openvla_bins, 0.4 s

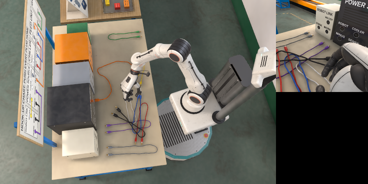R -27 45 1702, 25 69 68, -80 54 -25, 12, tips 24 43 154, 25 91 157, 9 62 106, -14 57 94, -30 56 85. Base. Camera 1683, 3 -38 -93

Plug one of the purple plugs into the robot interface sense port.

162 135 141 129 95 48 22 128 128 128 128 128 128 128 128 128 128 128 128 128 128 128 128 128 128
